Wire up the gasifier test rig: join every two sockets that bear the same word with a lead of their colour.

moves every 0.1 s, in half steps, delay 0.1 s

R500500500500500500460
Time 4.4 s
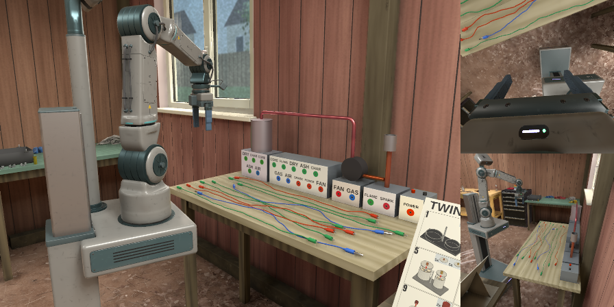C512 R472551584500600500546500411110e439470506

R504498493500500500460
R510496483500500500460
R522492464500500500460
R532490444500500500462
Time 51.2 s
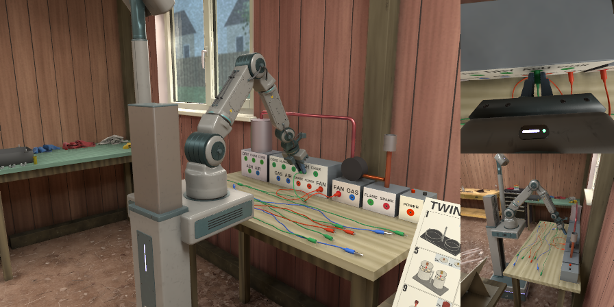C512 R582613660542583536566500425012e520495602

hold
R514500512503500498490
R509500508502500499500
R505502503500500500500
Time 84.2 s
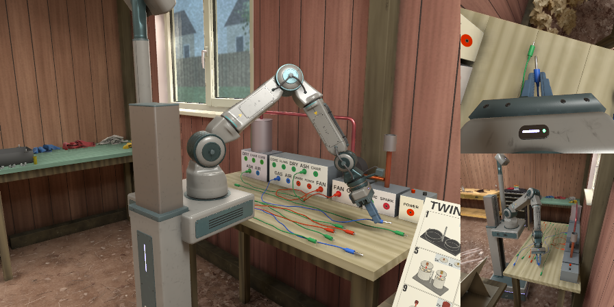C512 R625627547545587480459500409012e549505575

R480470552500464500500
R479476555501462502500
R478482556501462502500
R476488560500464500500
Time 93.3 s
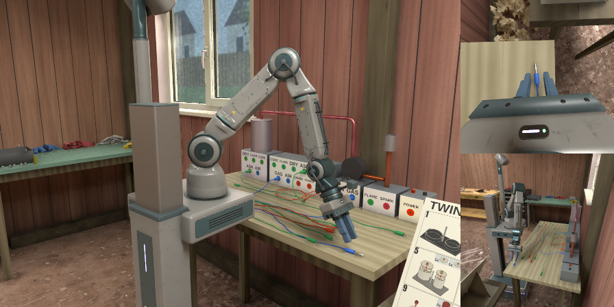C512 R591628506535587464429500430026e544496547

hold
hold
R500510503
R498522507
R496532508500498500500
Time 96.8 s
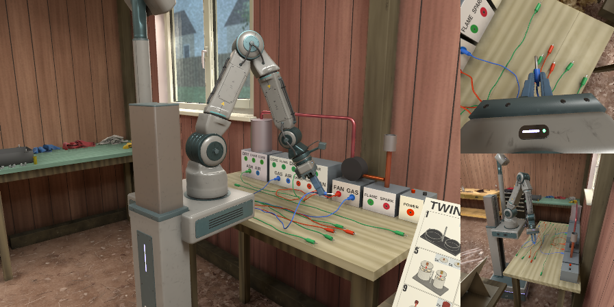C512 R580609568549586488476500403012e513479577

R474500609501470502500e474500528
R470500610503470500500e472500532
R466500611502470499500e472500532
R462498609500468500500e472500530
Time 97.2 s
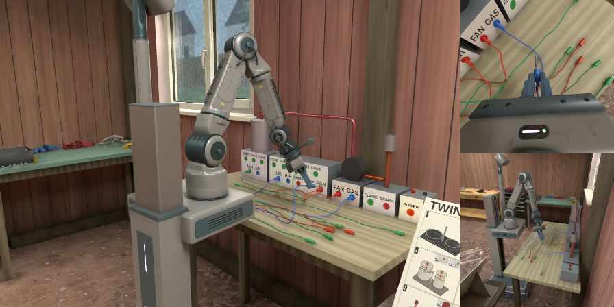C512 R574609592550586499498500400012e507479584

R458498608500468500500
R456500606500470500500
R456502606500470500500
R456504606500468500500
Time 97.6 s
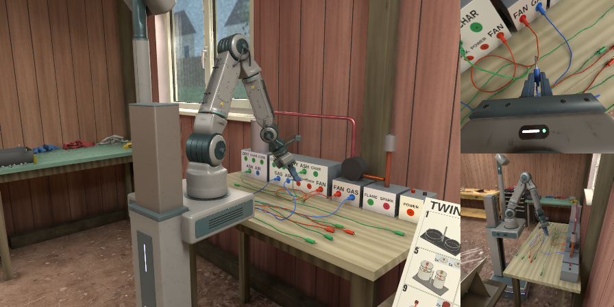C512 R565609615549586510521500402012e501480591

R456508606500468500500
R459518603501470502500
R464528603501470502500
R474540599502472499500
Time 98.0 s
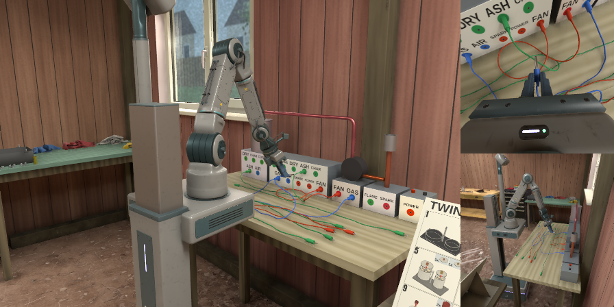C512 R555612637546586521543500410012e499484600

R479550596502474499500
R489554590501474502500
R500552581501478502500
R508544565500484500500
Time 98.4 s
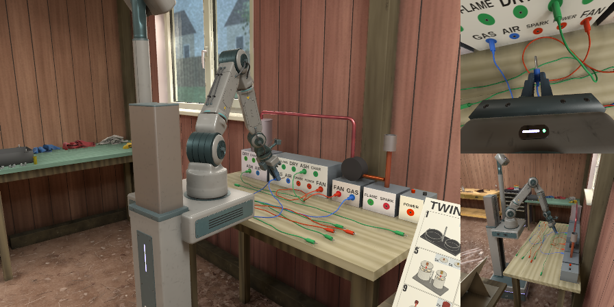C512 R552623657541586530559500419012e506495611

R511534550502488499500
R510520533502492499500
R511510517
R505504506
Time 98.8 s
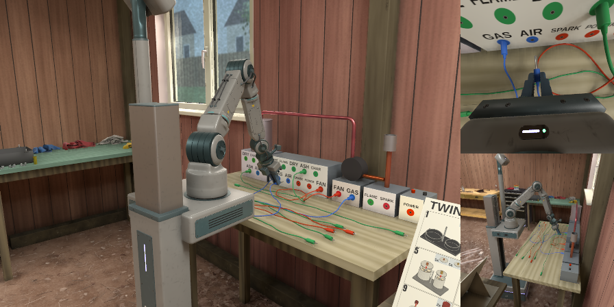C512 R554629667539586533565500424012e510500616

hold
hold
hold
hold
R509500508
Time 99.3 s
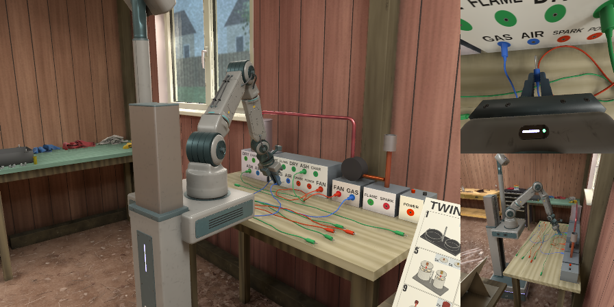C512 R554630668539586533565500424012e510501616

R515500516
R522502521
R523502523500498500500
R523500520
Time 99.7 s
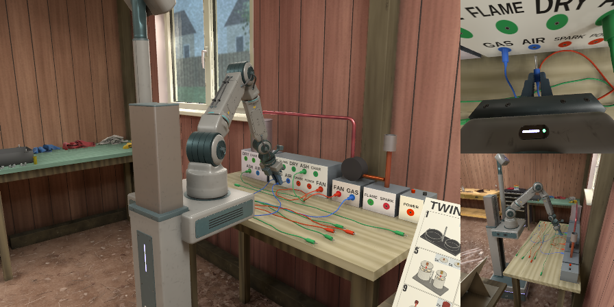C512 R558630671539586533565500424012e510503618

R521500519
R519498518
R521498517
R521500517
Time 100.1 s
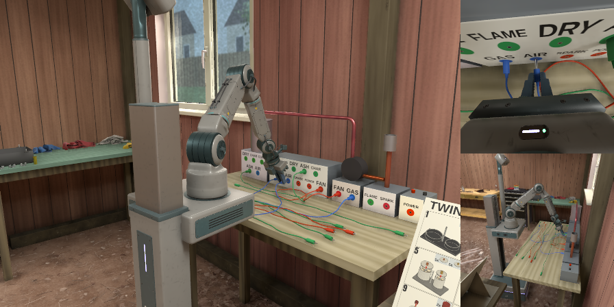C512 R562630675538586533566500425012e509505621

R521500517502500499500
R521500517503500498500
R522498518503500495500
R520498515503500495500
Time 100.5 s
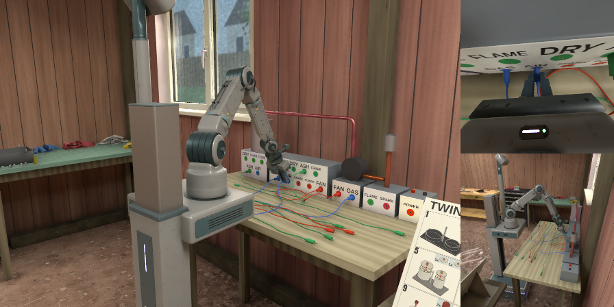C512 R565630678538586534566500425012e509507622

R522498518505500493500
hold
hold
hold
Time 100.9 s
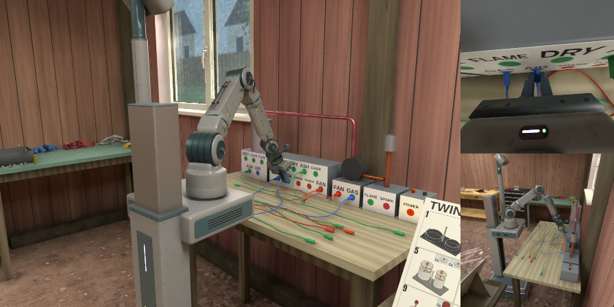C512 R565630678539586534565500424012e509508623

hold
hold
R514498512503500498500
R508498507
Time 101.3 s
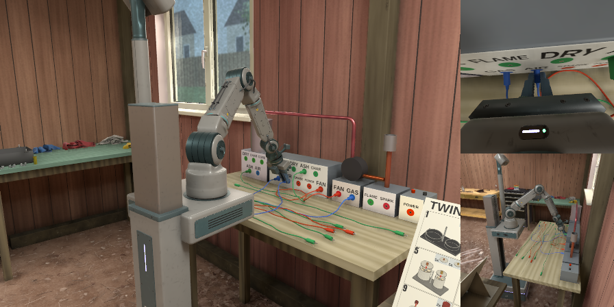C512 R566630678539586534565500424012e509508623

R503498500502500499500
R498498497498500501500
hold
hold
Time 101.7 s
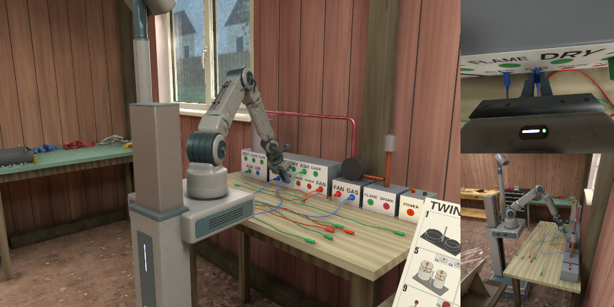C512 R566630678538586533565500424012e509507623

hold
R499500496500500500510
hold
hold
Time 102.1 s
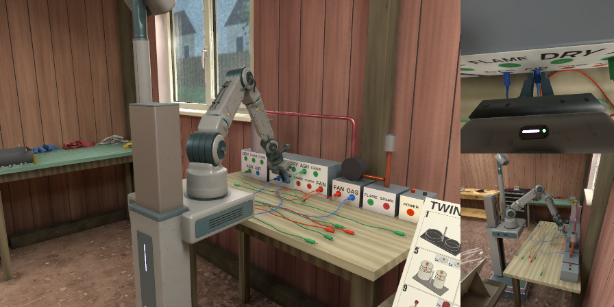C512 R565630678538586533565500424022e509507622

hold
R496498498500500500504
R493494495
R483486488500498500500
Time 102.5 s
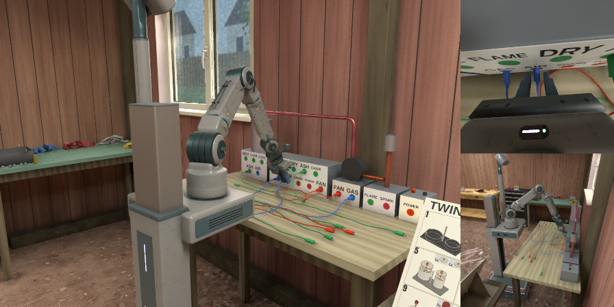C512 R565630677538586533565500424026e509506622

R468478482500494500500
R452474474500488500500
R438470470500480500500
R428472470500472500500
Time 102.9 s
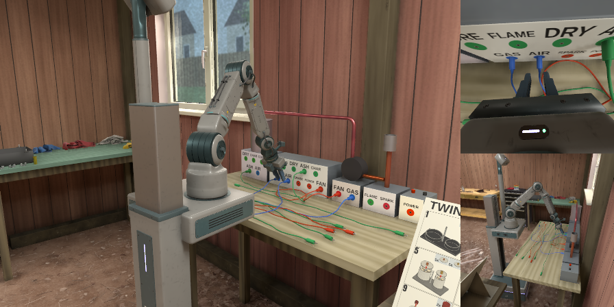C512 R555624672535586537572500431026e509498614

R423476474498468501500
R421482481500466503500
R423488490500464503500e524480456
R427492494500464500500
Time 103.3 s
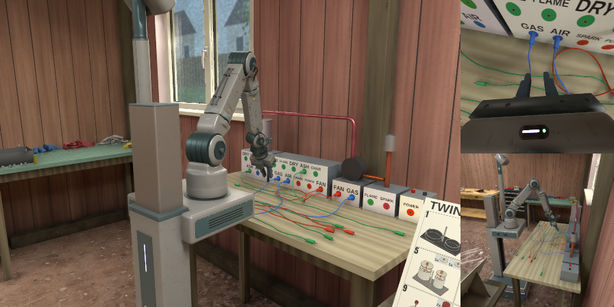C512 R538620668525586544587500451026e512491603

R428494496500464500500
R425496498500464503500
R425500496500464503500
R421500494500464500500
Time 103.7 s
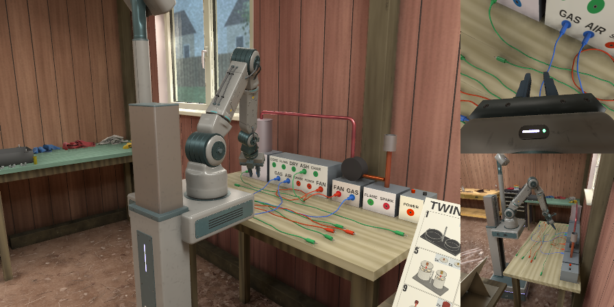C512 R522619667512586549597500476026e515490599

R417500492500464500500
R416500490498464501500
R419500488500464503500
R416500487501464502500
